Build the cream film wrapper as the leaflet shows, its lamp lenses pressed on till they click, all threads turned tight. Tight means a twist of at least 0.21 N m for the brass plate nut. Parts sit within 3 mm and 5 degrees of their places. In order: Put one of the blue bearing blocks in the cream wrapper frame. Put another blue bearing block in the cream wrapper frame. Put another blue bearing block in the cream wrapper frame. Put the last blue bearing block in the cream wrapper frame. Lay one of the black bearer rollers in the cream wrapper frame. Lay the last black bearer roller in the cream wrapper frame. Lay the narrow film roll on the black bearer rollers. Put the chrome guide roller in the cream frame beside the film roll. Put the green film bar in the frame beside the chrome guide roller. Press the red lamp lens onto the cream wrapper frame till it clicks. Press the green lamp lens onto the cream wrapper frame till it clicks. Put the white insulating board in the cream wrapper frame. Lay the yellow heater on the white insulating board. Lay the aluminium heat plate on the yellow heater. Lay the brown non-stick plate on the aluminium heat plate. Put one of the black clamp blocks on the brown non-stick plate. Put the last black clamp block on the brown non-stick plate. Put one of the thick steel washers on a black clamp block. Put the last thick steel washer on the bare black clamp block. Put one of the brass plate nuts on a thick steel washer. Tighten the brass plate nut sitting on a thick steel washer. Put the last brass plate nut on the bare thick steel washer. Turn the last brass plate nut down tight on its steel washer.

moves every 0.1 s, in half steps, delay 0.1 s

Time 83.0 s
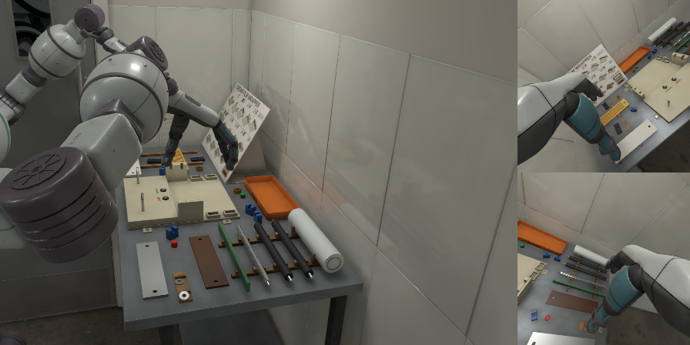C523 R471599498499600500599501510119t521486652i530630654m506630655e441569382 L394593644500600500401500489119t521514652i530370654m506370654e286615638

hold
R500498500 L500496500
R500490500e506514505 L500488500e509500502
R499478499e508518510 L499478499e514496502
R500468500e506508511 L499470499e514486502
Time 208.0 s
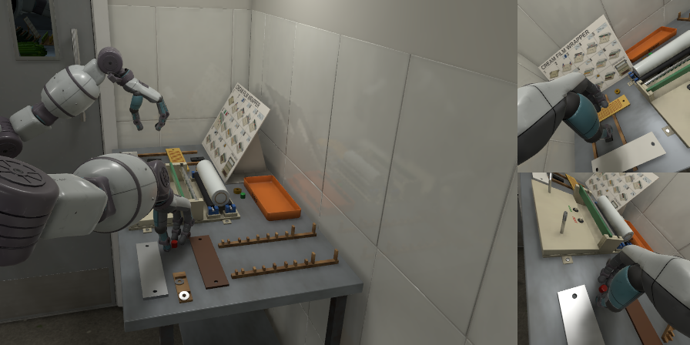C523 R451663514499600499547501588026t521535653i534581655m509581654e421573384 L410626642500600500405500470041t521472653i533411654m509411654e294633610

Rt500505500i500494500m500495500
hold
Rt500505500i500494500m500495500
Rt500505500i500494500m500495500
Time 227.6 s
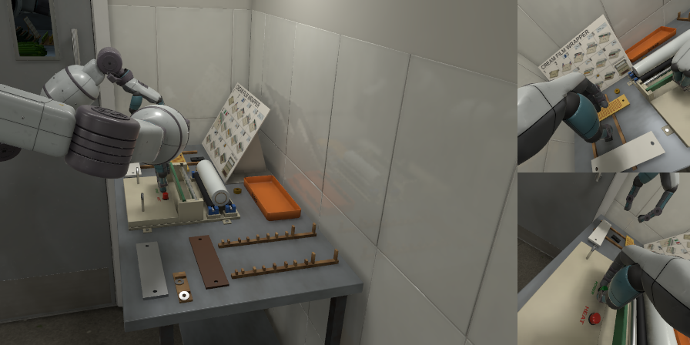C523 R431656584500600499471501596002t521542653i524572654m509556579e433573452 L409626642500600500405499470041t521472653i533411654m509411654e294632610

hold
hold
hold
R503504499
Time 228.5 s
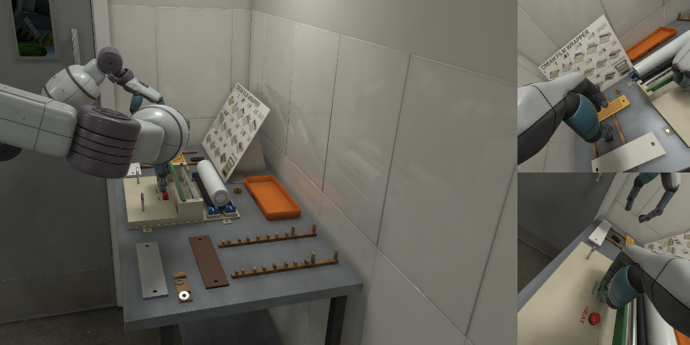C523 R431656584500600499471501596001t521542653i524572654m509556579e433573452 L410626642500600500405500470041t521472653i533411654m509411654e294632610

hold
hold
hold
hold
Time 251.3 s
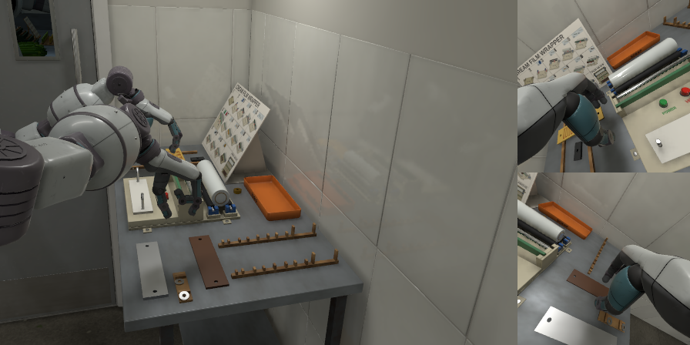C523 R459633501500600500595500530023t521528653i522588655m509554593e420563379 L424637622499600498405499470067t521486653i533398654m509399655e303639598

L515500601e519476534
L517498602
L516502600
L515508597
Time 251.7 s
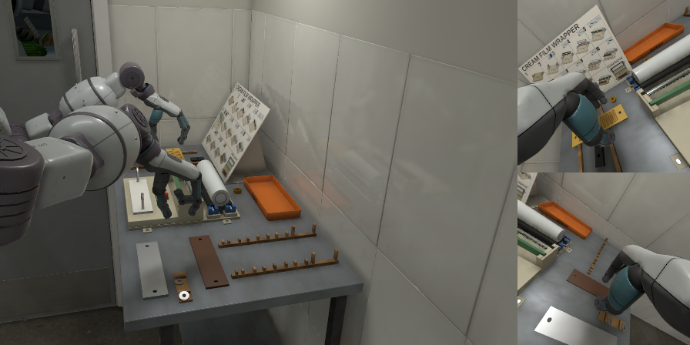C523 R459634501500600500595500530023t521528653i522588655m509554593e421563379 L427637644499600498405498470067t521486653i533398654m509399655e307633606

L513530581
L510550559
L503554530
R500500500 L500544507
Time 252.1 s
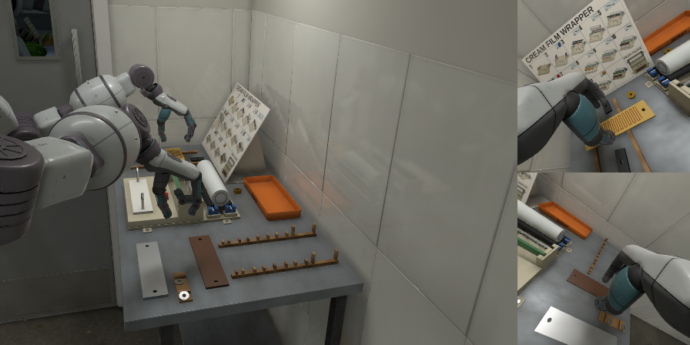C523 R459633501500600500595500530023t521528653i522588655m509554593e421563379 L430643661499600498405498470067t521486653i533398654m509399655e311628612

L499528497
hold
hold
hold
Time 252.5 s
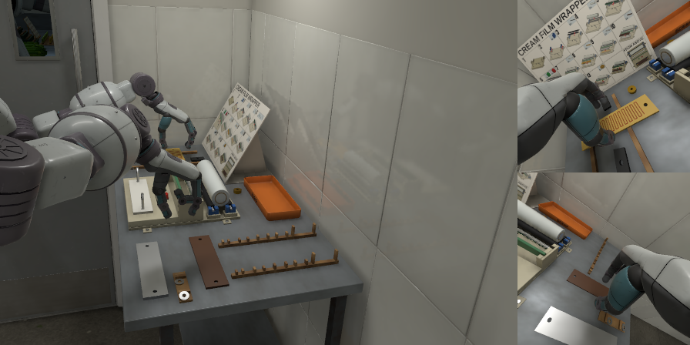C523 R459633501500600500595500530023t521528653i522588655m509554593e421563379 L430649663500600498405499470067t521486653i533398654m509399655e309630611

L501524498501502498500t500501500i500499500m500498500
L501546498t500502500i500498500
L498552499502502501500
L500540500
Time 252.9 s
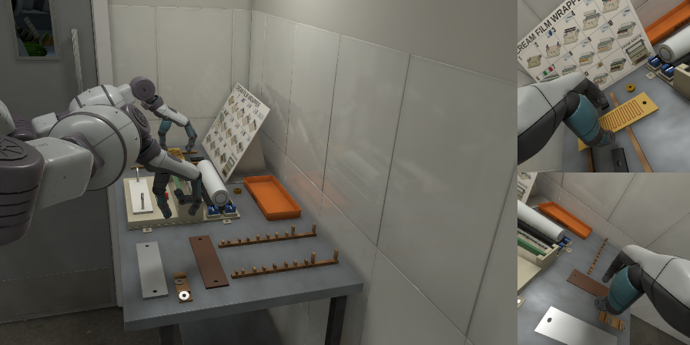C523 R459634501500600500595500530023t521528653i522588655m509554593e421563379 L430654662500600499404500471068t521486653i533398654m509398655e308631609

L500532500
L500528500e501508487
L500518500
hold
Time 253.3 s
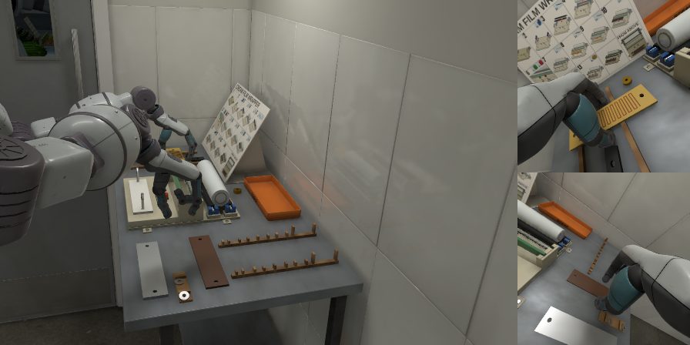C523 R459633501500600500595500530023t521528653i522588655m509554593e421563379 L430662662500600499404499471070t521487653i533397654m509397655e308632607

L500500500
Lt500497500i500502500m500502500
Lt500494500i500505500m500505500
Lm500505500
Lt500495500i500505500m500505500
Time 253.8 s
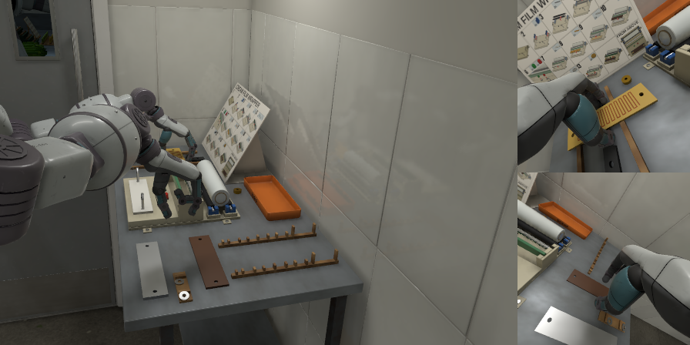C523 R459633501500600500595500530023t521528653i522588655m509554593e420563379 L430663662500600500404500471066t521485653i533399654m509399655e308633607

Lt500496500i500505500m500506500
Li500505500m500506500
Lt500497500i500505500m500506500
Lt500501500i500505500m500500499
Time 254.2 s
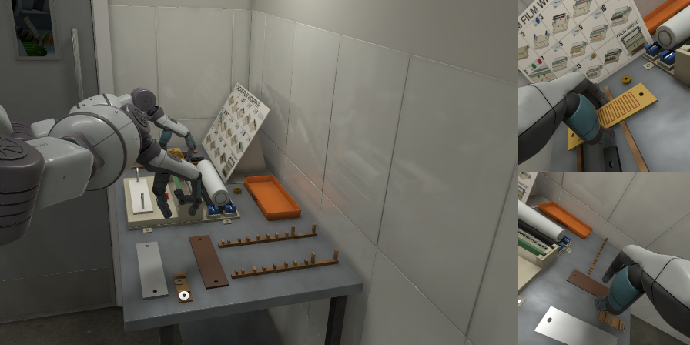C523 R459633501500600500595500530023t521528653i522588655m509554593e420563379 L430663662500600500404500471054t521480653i533405655m509406655e308633607

Lt500495500i500501500m500503499
Lt501485498i500505499m499507498
Lt502474495i499509498m499511497
Lt502474495i499511498m499512497
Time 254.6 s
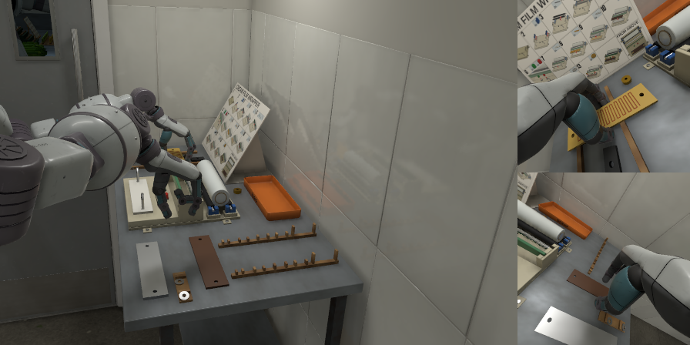C523 R459633501500600500595500530023t521528653i522588655m509554593e420563379 L430663662500600500404500471051t521479653i533407654m509408654e308633607

Lt502473495i499513498m500514497
Lt502474495
Lm500514496
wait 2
L500470500
L498436499
L499410497
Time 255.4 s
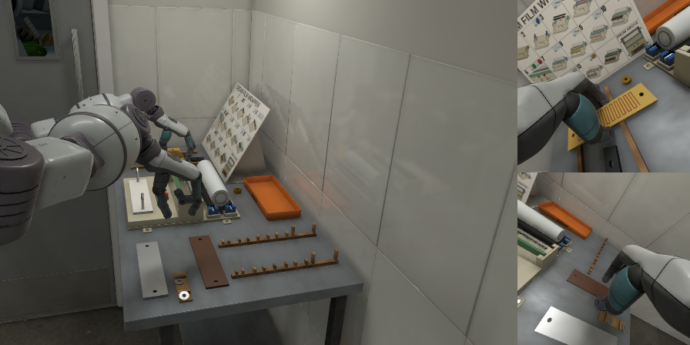C523 R459634501500600500595500530023t521528653i522588655m509554593e420563379 L430661662500600499404500471050t522478653i534408655m510408655e308632607

L497406489
L494418462
L489442431
L486470409
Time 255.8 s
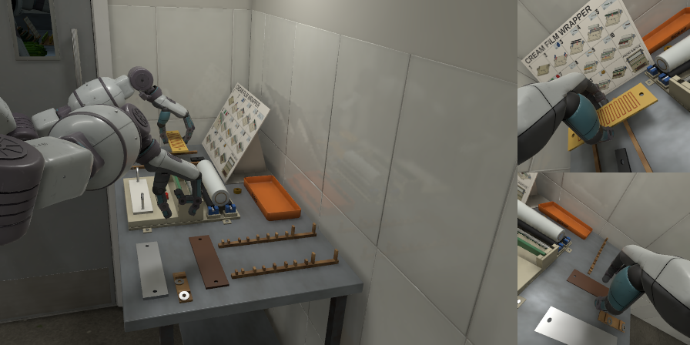C523 R459633501500600500595500530023t521528653i522588655m509554593e420563379 L430642659500600500404500471050t522478653i534408655m510408654e309629611

L487488400e485532461
L486498397
L486502397497500501500
L486502397
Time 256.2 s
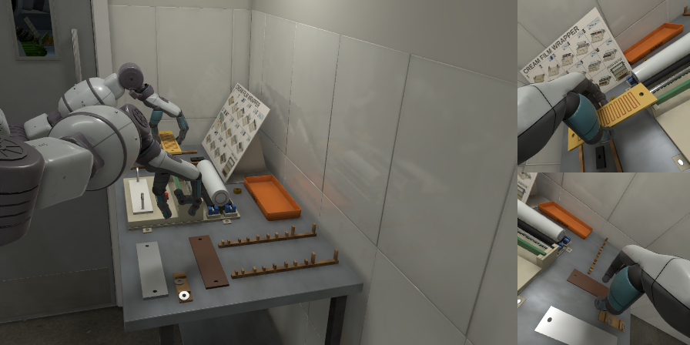C523 R459634501500600500595500530023t521528653i522588655m509554593e421563379 L427637638500600500404500471050t522478653i534408655m510408654e305635604

L485502399
L485502399
L486500397
L486500397e496524451
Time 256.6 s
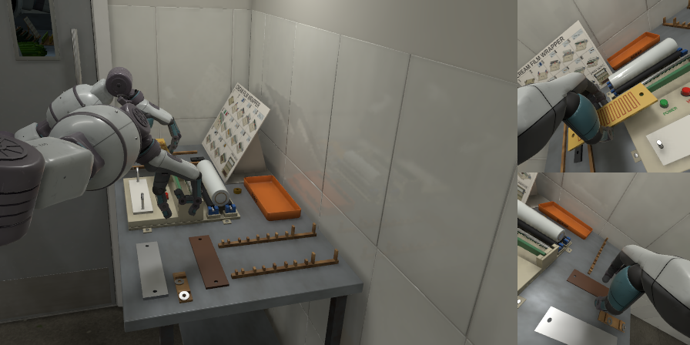C523 R459633501500600500595500530023t521528653i522588655m509554593e421563379 L423638616501600499404500471050t522478653i534408655m510408654e302641595

L485500399
L485500399
L485502399
L486502401
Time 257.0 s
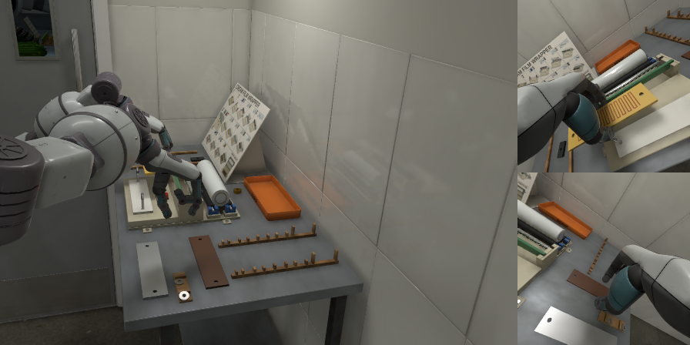C523 R459633501500600500595500530023t521528653i522588655m509554593e421563379 L420638593501600499404500471050t522478653i534408655m510408654e300646585

L486504409
L491512432
L495518460
L498514483
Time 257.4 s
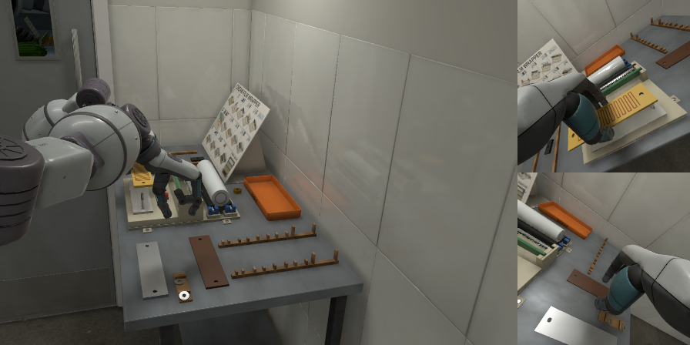C523 R459633501500600500595500530023t521528653i522588655m509554593e421563379 L417639574500600499404500471050t522478653i534408655m510408654e299649576

hold
hold
hold
hold
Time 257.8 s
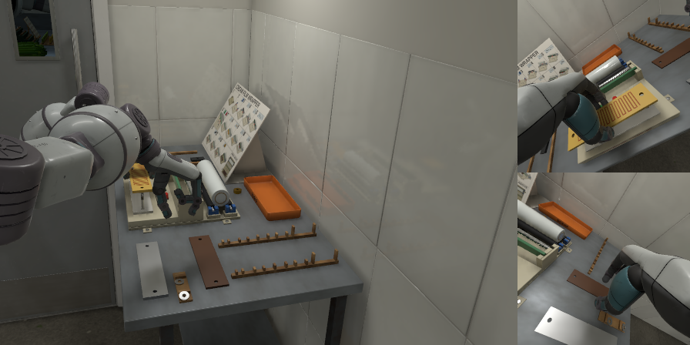C523 R459633501500600500595500530023t521528653i522588655m509554593e421563379 L417641572500600499404500471050t522478653i534408655m510408654e298650574

L500502500499500502500
L500504500499502502500
L502504501499502502500
L502506501499502502500
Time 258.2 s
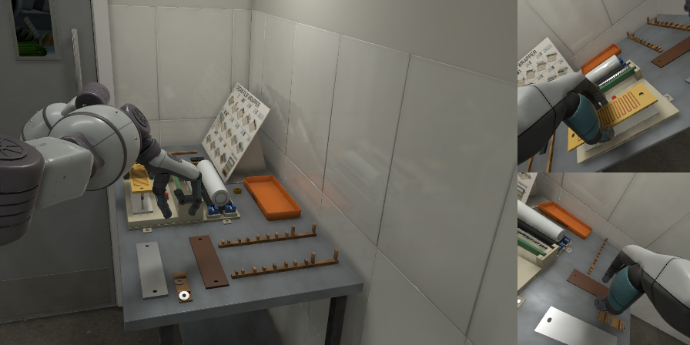C523 R459633501500600500595500530023t521528653i522588655m509554593e420563379 L417641572499600498404499472050t522478653i534408655m510408654e298650575

L500506500
L500508500
L501506498
L500504496
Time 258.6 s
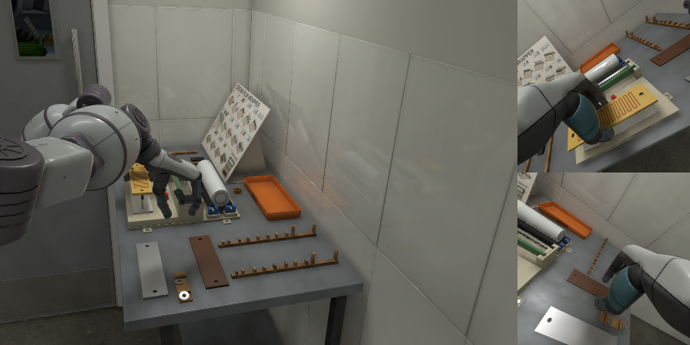C523 R459633501500600500595500530023t521528653i522588655m509554593e421563379 L417643572499600498404498472050t522478653i534408655m510408654e298650575

L501502498
L502502504
L499500506
L495500504
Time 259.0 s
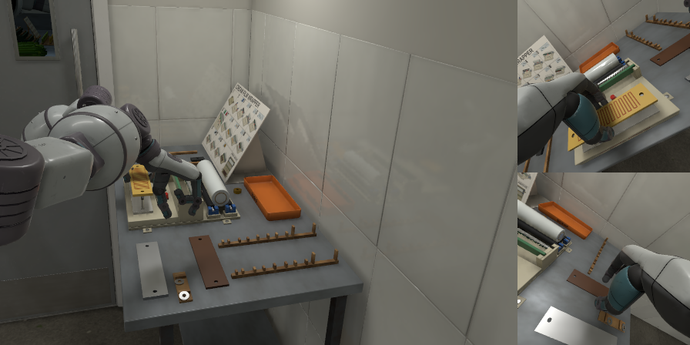C523 R459633501500600500595500530023t521528653i522588655m509554593e420563379 L417644572499600498404498472050t522478653i534408655m510408654e298650574

L496502500
L497502498
L499502497
L501502498
